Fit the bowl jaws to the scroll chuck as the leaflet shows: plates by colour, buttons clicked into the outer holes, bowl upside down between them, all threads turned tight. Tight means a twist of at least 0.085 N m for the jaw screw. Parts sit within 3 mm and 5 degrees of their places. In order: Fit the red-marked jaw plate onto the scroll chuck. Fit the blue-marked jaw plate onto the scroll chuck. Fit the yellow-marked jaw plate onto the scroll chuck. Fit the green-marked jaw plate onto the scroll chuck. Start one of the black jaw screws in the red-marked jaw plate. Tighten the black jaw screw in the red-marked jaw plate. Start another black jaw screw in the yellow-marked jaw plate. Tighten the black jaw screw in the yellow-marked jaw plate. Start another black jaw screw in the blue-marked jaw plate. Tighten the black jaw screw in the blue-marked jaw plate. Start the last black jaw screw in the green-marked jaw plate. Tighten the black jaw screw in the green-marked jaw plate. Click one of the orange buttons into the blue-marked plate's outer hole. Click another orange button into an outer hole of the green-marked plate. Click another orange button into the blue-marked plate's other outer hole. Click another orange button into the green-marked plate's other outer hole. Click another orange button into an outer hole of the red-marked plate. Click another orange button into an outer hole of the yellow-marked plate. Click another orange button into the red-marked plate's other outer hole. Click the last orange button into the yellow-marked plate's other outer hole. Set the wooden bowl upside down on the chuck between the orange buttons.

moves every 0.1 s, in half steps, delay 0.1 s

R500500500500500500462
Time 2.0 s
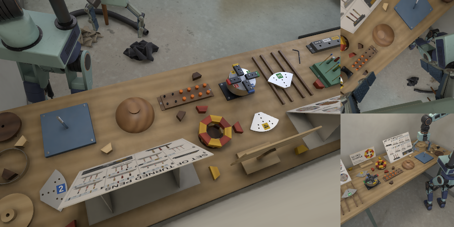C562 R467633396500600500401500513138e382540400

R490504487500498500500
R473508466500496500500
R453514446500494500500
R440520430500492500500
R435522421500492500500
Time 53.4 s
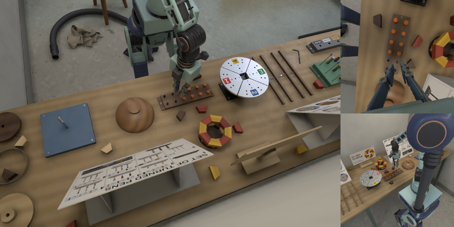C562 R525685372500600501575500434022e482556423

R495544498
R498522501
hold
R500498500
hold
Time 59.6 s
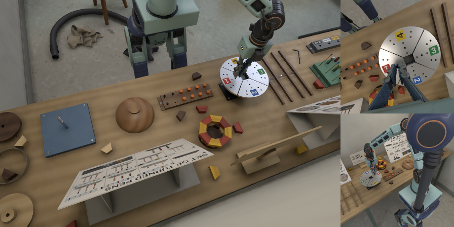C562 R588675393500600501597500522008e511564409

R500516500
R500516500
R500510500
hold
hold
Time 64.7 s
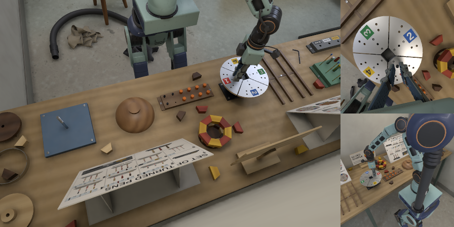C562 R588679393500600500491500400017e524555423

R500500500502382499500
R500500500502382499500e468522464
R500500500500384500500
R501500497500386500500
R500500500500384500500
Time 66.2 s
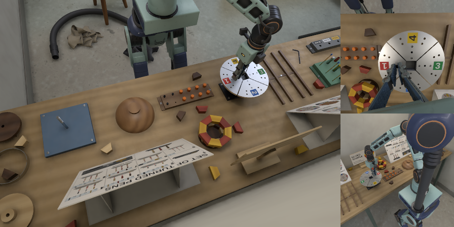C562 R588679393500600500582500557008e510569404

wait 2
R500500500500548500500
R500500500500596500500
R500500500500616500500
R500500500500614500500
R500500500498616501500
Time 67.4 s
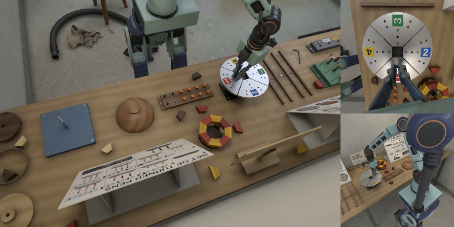C562 R588679392501600500549500413008e520558418

R498502501501618502500
R498502501500618500500
R498502501498618501500
R498502501499618503500
R498502501501618502500e520496520
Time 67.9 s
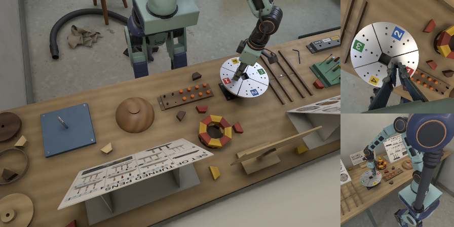C562 R588679392500600500447500415008e528554426

R498502501500616500500
R498502501498614501500
R498502501498616501500
R498502501500616500500
R498502501500614500500
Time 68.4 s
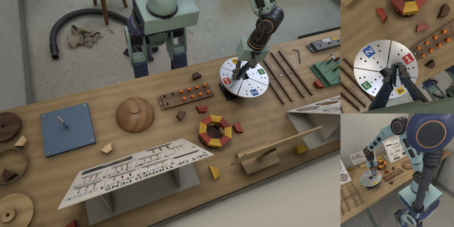C562 R588679392500600500400500509008e533552432

R498502501501616502500
R498502501499618503500
R498502501499618503500
R498502501498608501500
R498502501500568500500
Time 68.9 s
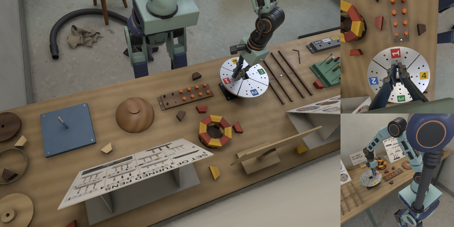C562 R588679392500600500462500593008e539552438

R498502501500524500510
R498502501500502500509
hold
hold
hold
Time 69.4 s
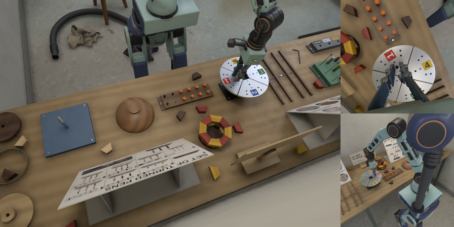C562 R587679393500600500491500600017e541552440

hold
R502500499500452500500e489500485
R502500499500404500500
R499500498500384500500
R500500500500384500500
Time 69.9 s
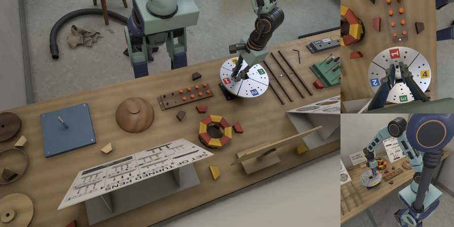C562 R588679392500600500448500585017e539552437

R500500500500384500500
R500500500500384500500
R500500500503384501500
R500500500503382501500
R500500500500384500500e474506472
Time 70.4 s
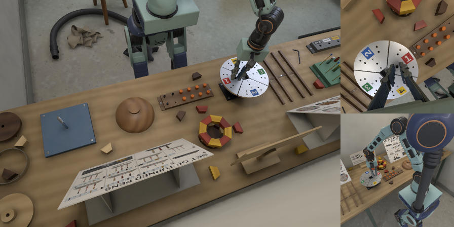C562 R588679392500600500400500493017e533552432

R501500502500384500500
R500500500502384499500
R502500499502386499500
R500500500500384500500
R500500500500384500500
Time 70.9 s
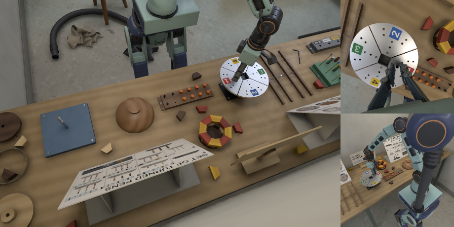C562 R588679392500600500460500408017e527554425

R500500500502384499500
R500500500502384499500
R500500500500382500500e472520467
R500500500500384500500
R500502500500384500500
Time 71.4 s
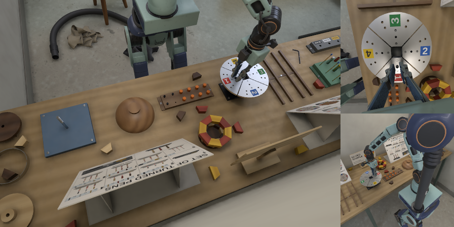C562 R588679393500600500563500422017e520558417

R500502500500382500500
R500500500500382500500
R500500500500384500500
R500500500500384500500e473534464
R501500502500392500500
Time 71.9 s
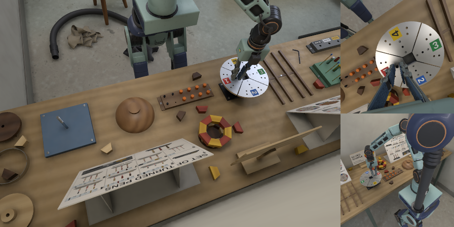C562 R588679393500600500598500520017e514564409

R500500500500432500500
R500500500500476500483
hold
hold
hold
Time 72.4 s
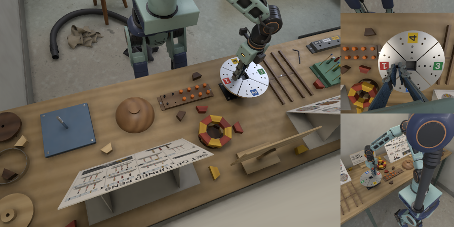C562 R588679393500600500582500558008e510569404

hold
hold
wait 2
R500500500500548500500
R500500500500598500500
R500500500500618500500
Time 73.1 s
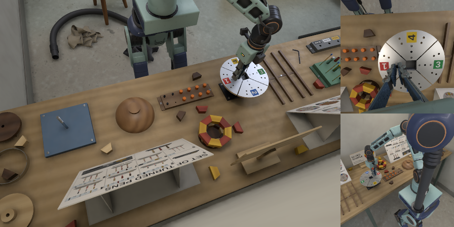C562 R588679393500600500589500547008e511568405

R500500500500616500500
R500500500500616500500
R500500500499616503500e526478528
R500500500499618503500
R500500500500618500500
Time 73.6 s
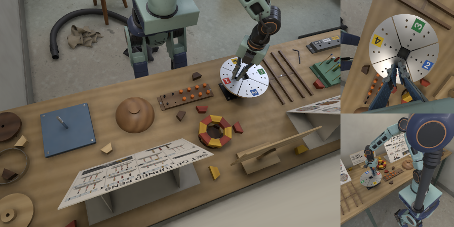C562 R588679392500600500582500443008e518560414

R500500500500616500500
R500502500498616501500
R500502500498618501500
R500502500498616501500
R500502500500616500500
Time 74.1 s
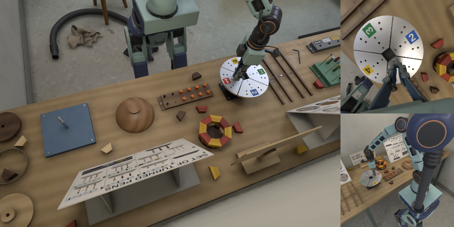C562 R588679392500600500487500401008e525555422

R500502500500616500500
R500502500500616500500
R500502500498614501500e520496520
R500502500498616501500
R500502500500616500500
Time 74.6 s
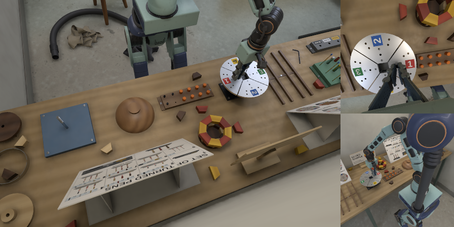C562 R588679392500600500406500466008e531553429

R500502500500618500500
R500502500500616500500
R500502500498616501500
R500502500498618501500
R499502498498618501500
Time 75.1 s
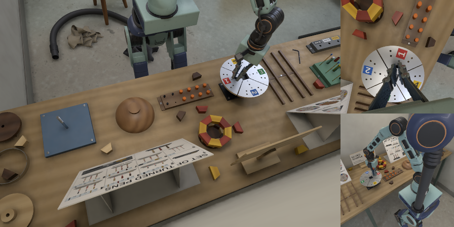C562 R588679392500600500426500567008e537552435

R499502498500608500500
R499502498500566500500
R500502500498524501510
R500502500498504501509
hold
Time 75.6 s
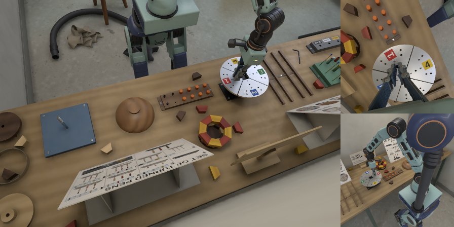C562 R588679392500600500491500600008e541552440

hold
hold
hold
R500500500502450499500
R500500500503402501500
R499500498500386500500e477502473
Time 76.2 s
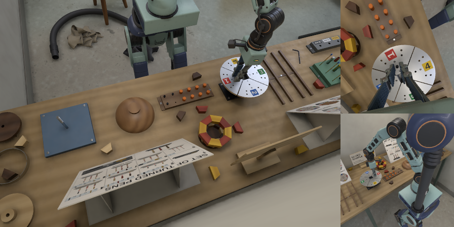C562 R588679392500600500477500597017e540552439

R502500499500384500500
R500498500500382500500
R500500500502384499500
R500500500502384499500
R500500500502382499500
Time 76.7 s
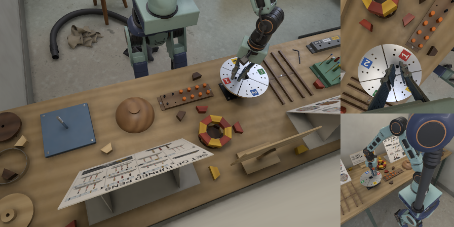C562 R588679392500600500403500526017e534552433

R501500502500384500500
R500500500500384500500
R500500500501386502500e474510472
R500500500500382500500
R500500500502384499500
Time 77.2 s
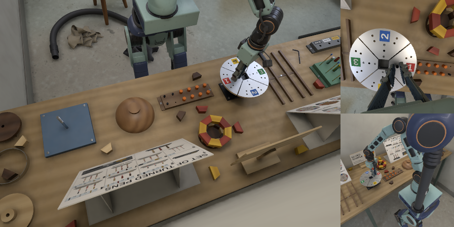C562 R588679392500600500433499426017e529554426

R498500501503384501500
R500502500500384500500
R500502500500386500500
R500500500500382500500
R502500499502382499500
